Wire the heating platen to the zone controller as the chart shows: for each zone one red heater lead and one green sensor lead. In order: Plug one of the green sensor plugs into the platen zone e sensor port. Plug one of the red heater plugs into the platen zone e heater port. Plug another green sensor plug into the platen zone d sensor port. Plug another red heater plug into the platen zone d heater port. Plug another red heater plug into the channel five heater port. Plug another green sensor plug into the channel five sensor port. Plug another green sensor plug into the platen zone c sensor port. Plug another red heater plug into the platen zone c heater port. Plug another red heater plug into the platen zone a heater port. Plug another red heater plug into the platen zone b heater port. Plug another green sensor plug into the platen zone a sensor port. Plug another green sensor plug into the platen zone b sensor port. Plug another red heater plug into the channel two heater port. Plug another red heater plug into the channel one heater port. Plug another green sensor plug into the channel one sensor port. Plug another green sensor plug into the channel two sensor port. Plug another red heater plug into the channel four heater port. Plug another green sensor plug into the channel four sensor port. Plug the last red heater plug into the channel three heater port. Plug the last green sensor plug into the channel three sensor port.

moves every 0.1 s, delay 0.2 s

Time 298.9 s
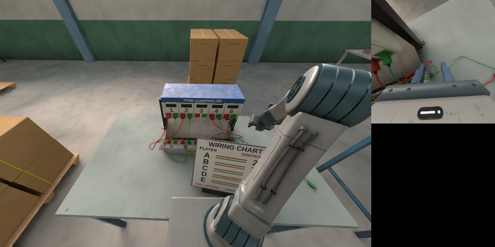C545 R612644377513587548590510458039e567533296

R555531476501517497500
R554531472501518496500
R552530467500520495500
R550530462499522495500
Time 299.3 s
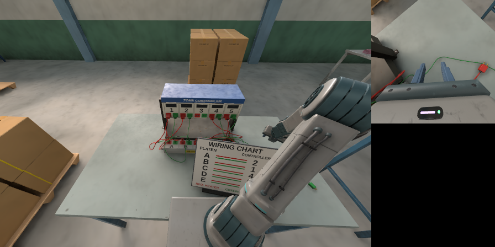C545 R636658366528585544577507437039e582541297

R547528458499524495500
R545526455500526495500
R538522457500525496500
R531518461500522497500e515514502
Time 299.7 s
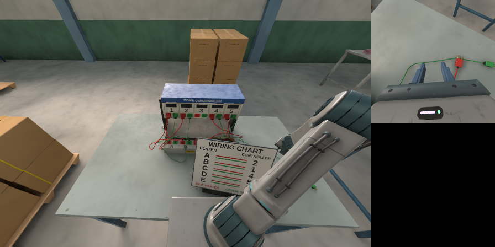C544 R657670348547583529550502414039e592548298

R521512473500517497500e511510500
R513508482500511498500e507507501
R506503492500505499500e502503502
hold
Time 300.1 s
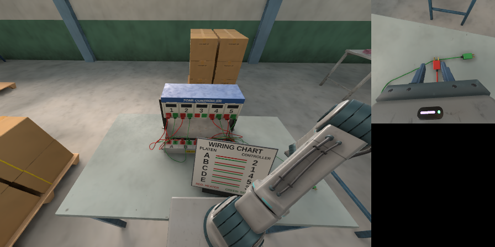C544 R667676335556581516526501404039e597553298

R500500500
hold
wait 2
R501506500
R502513500
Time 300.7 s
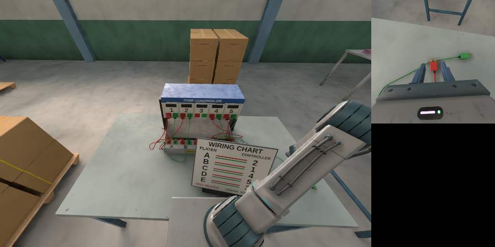C544 R667676335557581515525501403039e598554299

R503519501
R503521501
R503518501
R501514501
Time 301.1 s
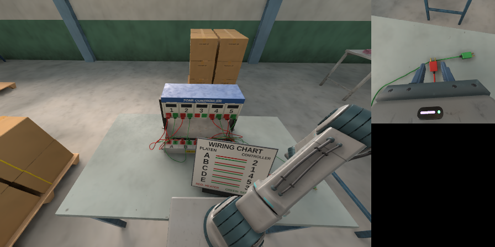C544 R668683335557581515525500403039e603559299

R500512500
R500511500
R500509500
R500506500
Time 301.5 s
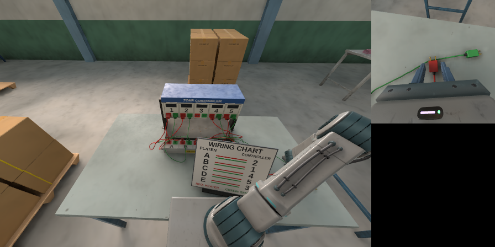C545 R669689335557581515525500403039e607564299

hold
hold
R500501500500499500461
hold
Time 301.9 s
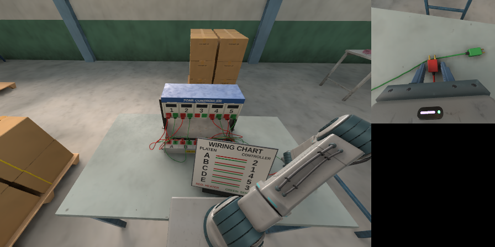C544 R669691335557581515525500403039e607565299

hold
hold
R500500501
R500497501
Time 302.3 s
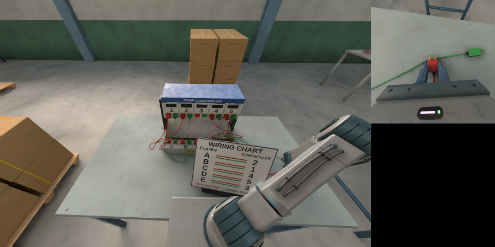C544 R669691335557581516526500403024e608565299

R500492501
R500485500
R500480500
R500479499
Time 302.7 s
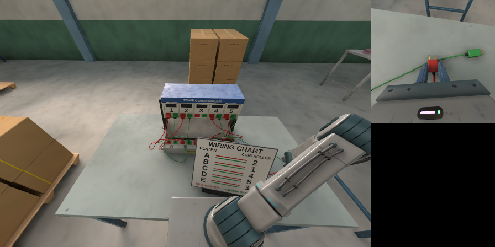C544 R669688335557581516526501403024e605562299

R500480499
R499488500
hold
hold
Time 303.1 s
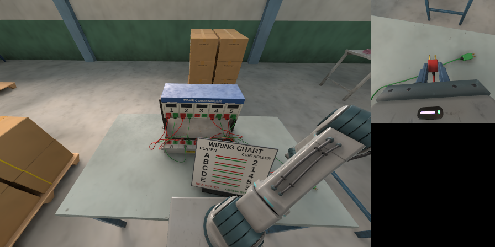C544 R669680335557581516526501403024e600556299

hold
R497493507501500500500e498496498
R494485515503500499500e493492498
R488476525506500499500
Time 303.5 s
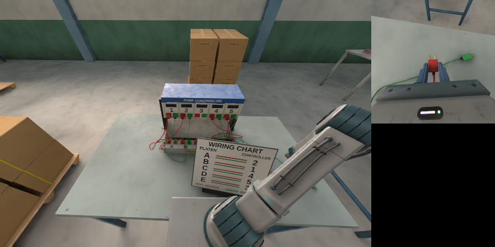C544 R668679336557581516526501403024e600556299

R482470533508500498500
R479466536508499498500
R476466536508499498500
R472467534507499498500
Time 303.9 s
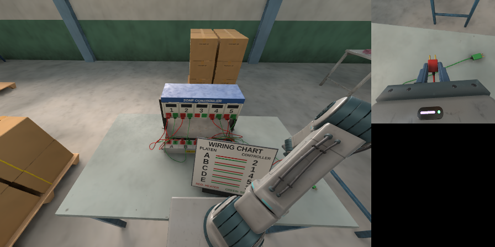C544 R660665351559577526527512404024e592549299

R467469532506498497500
R463471529505497497500
R461473525504497498500e476484497
R457476522503497498500
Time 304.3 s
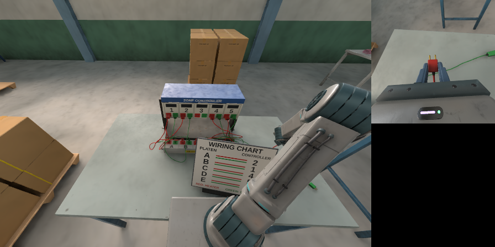C545 R648653363561572533530518406024e581541300

R454478519501496498500
R452480516500494498500
R451482514499493498500
R450483512498492498500
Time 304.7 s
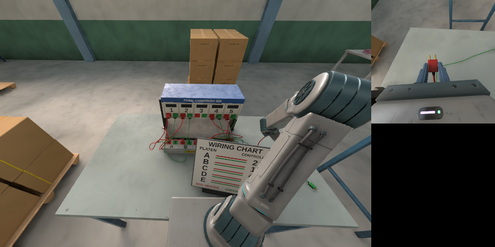C545 R628643372561569539537519409024e569535298

R449484511498491498500
R448485510497490498500e479490489
R448487509496489499500
R447488509496488499500
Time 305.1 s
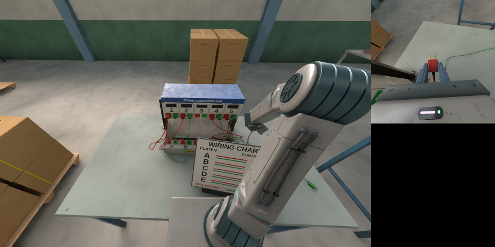C544 R606636377557569545549515414024e558530294

R446488510496486499500
R446489510495485498500
R446490510495485499500
R446491510495484499500
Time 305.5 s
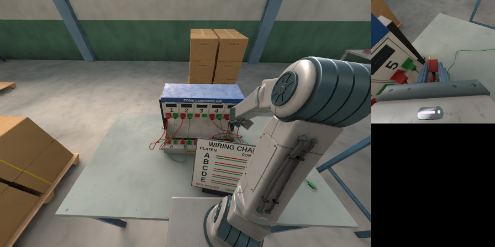C544 R582631382549571551566508425024e549527290

R446492511495482499500
R445493512495482499500
R445495512495481500500
R444497511496480500500
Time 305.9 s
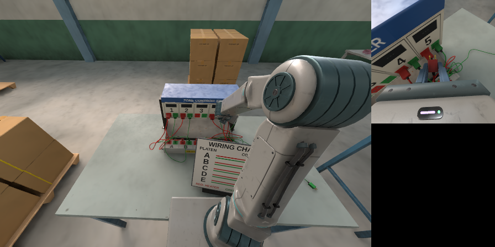C544 R559627386537574556583502444024e544525288

R445498509496479500500
R444500508496478500500
R446504506496477501500
R456510505497480502500
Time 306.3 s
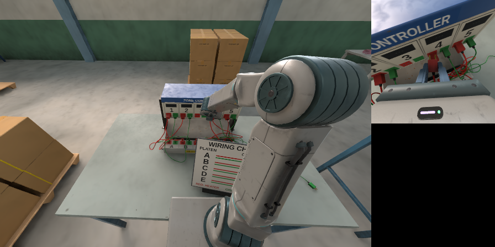C544 R534626391518578560596498473024e542526290

R470514504497485502500
R484518504498492501500
R495519504499497501500
R500515502
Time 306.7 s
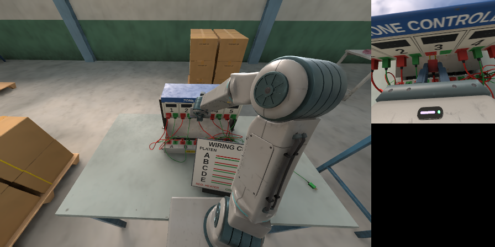C545 R520632393503581559600500495024e544528296

R501508501
R500504500
hold
hold
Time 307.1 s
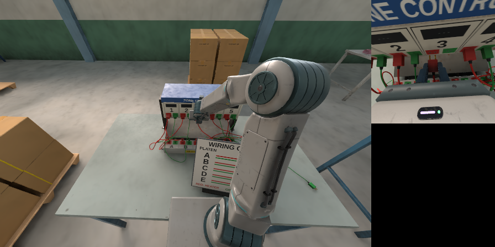C544 R520637394502581559600501496024e544530300

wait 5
R501500501
R502500502501500500500e502501501
R502500503e502501502
R501500504501500500500e501501503
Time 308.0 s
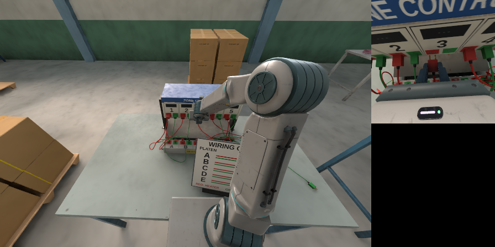C544 R520637394502581559600500496024e544530300

R500500505e501502503
R500500505e501502504
R500499505e502502504
R500499505
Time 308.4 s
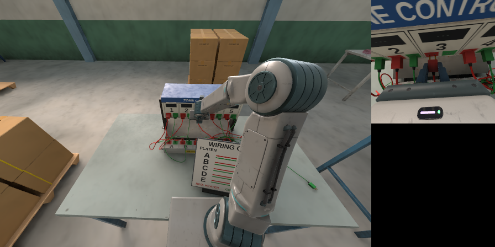C545 R521637396502580560600500496024e545531301

R501499507
R501499508
R501498508
R501498508
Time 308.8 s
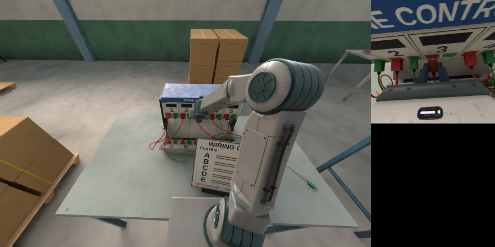C544 R520637398502581559600500496024e546532303

R501498509
R501498510
R501498511
R501498510
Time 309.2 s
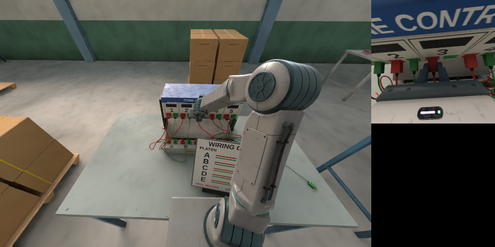C544 R520637400502581559600500496024e546532305

R501498511
R501498513
R501498515
R500501503501500500500
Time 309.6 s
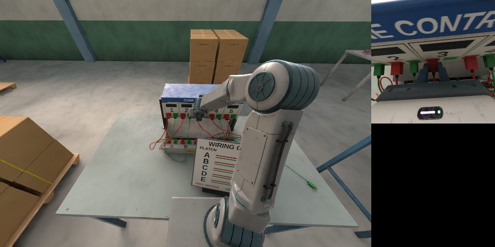C544 R520637401502581558600500496024e547533307

R501500502
hold
hold
hold
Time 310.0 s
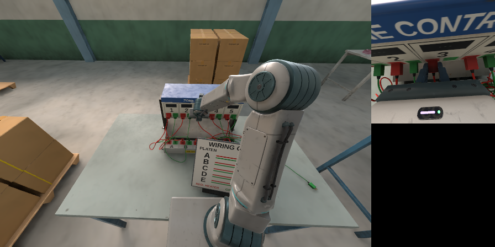C544 R521637400503581558600500496024e547532305

hold
R501499506502500500500
R502499507
R502499503
R501499499
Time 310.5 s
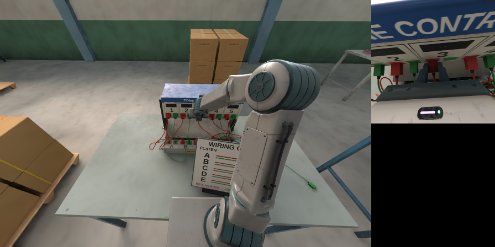C544 R520637400503581559600500496024e546533306

R501499498
hold
hold
R500499499
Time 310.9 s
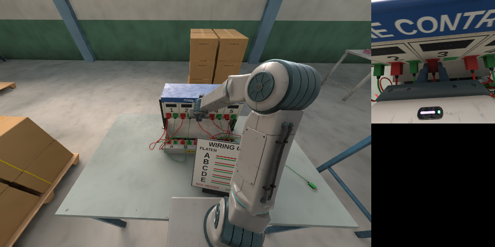C545 R520637399502580560600500496024e546532304

hold
hold
hold
R500500500
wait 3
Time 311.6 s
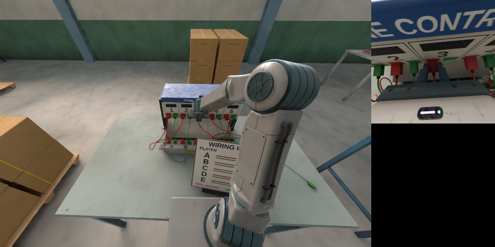C544 R520637400503580560600500496024e546532304

R500500499500500500510
hold
hold
hold
R500498500
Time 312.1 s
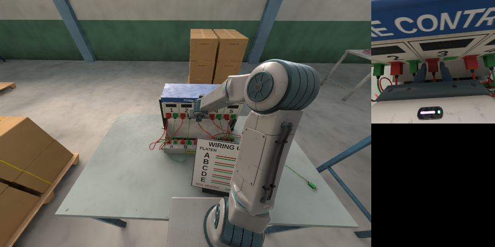C544 R520637399503580560600500496034e545532304

R500494497
R501488492
R502478487
R505473485500502500500
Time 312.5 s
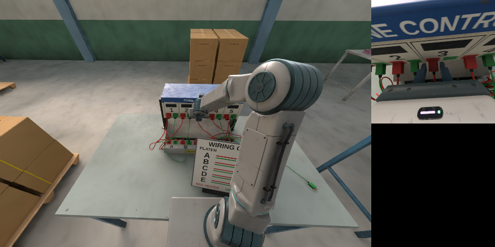C545 R520635398503580560600500496034e545531301

R520479487498508499500
R537489490497515499500
R556497494496522498500
R568503494495527498500
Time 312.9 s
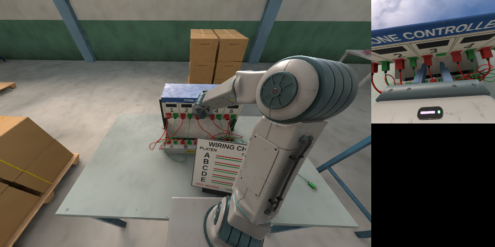C544 R529626392510581557599499484034e546527291

R573505492495529498500
R573505489495530498500
R572506486495530498500
R571507484496529498500
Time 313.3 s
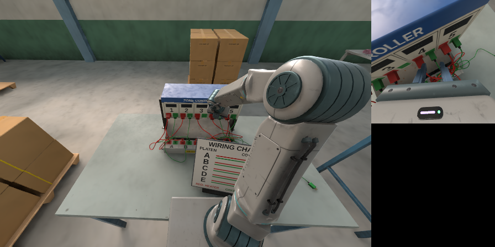C544 R559627388534584541583494444034e550528292

R570510481496529499500
R567512478497529499500
R566514475497529498500
R564516474497529498500
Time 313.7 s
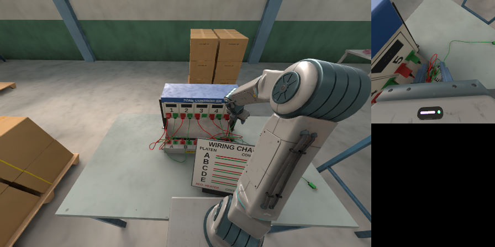C544 R590632379548586518551489415034e557531297

R562518472498529499500
R560521469499528499500
R558523467499528499500
R556524466499528498500
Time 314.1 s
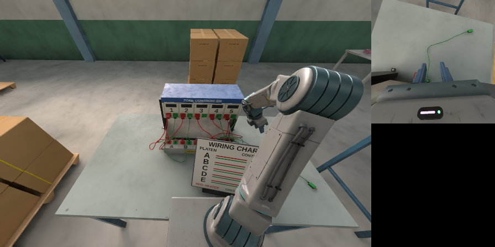C545 R617640367552585492510485402034e567537304

R555525465500527498500
R553525463500527498500
R551526462500526497500
R549527461501526497500
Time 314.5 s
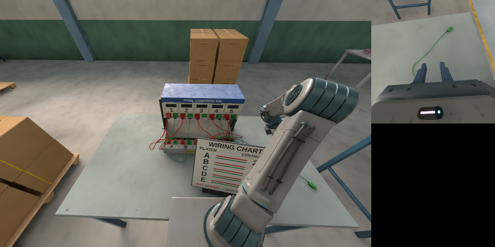C544 R641650351546584471468485406034e580546309

R548527460502526496500
R547527458502526495500
R546528457502525495500
R544528458502524495500e529532499
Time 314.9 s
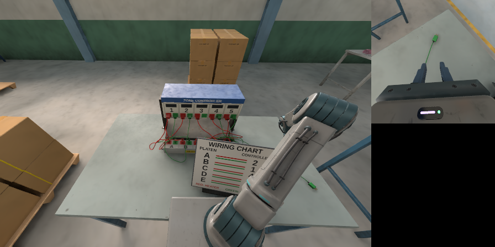C544 R662662333536582456433489426034e594558311

R539525461502522494500
R532521467502518494500
R523515476502513496500
R514509485501507497500
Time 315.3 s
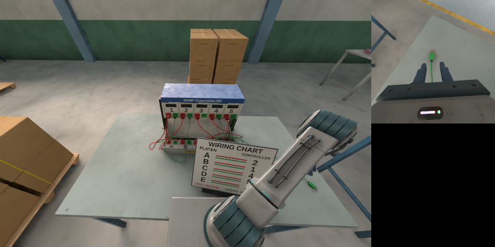C545 R679673316526581447412497452034e606571309

R506504494501503498500
hold
hold
hold
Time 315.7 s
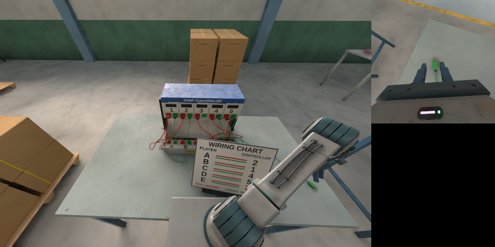C544 R683676312524581447409500459034e609574308

hold
R499504498499500500503
R499510497
R500517496
R500520495
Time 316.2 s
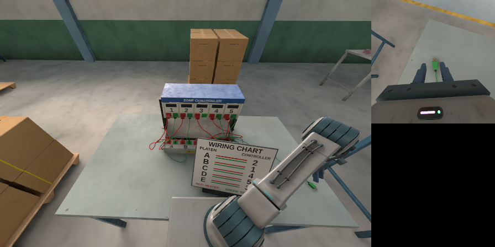C544 R682677312524581446409500459037e609576308

R500517495
R499513496
R500511498
R500511499
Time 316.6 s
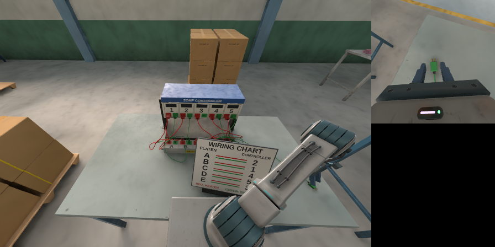C544 R682685310524581446409500459037e611580309

R500510499
R500509500
R500506500
R500504500
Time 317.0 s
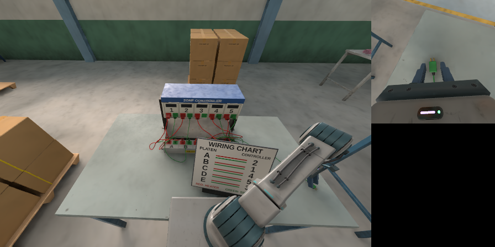C544 R682689309524581446409500459037e612583309

hold
hold
R500500500500500500463
hold
